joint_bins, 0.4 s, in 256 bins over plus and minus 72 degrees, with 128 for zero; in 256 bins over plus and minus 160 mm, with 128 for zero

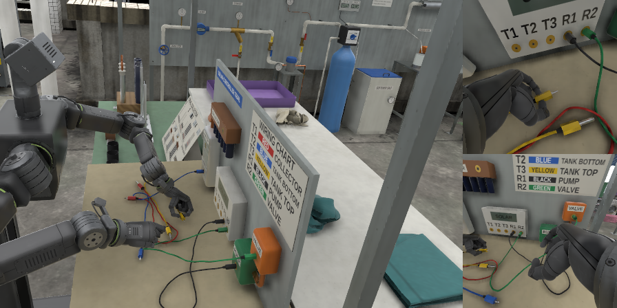R joints 113 122 -115 142 -98 34 -137, 373 -308 190, 29 60 -74, 96 -20 21, 15, tips 14 20 91, 14 59 91, 6 36 62, -8 34 55, -18 33 50. L joints 69 26 -92 107 -147 66 -66, 500 -43 30, -2 -47 -88, -97 -19 12, 3, tips 15 -27 90, 16 -49 91, 6 -37 55, -8 -34 50, -18 -33 45. Torso joints 675. Base. Camera 316 -1147 879, 26 85 -46, 96 -25 10

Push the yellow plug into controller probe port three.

128 128 128 128 128 128 128 47 128 128 128 128 128 128 128 128 128 128 128 128 128 128 128 138 120 126 121 143 137 165 0 128 127 128 128 128 128 128 127 126 128 127 126 128 127 127 128 128 128 128
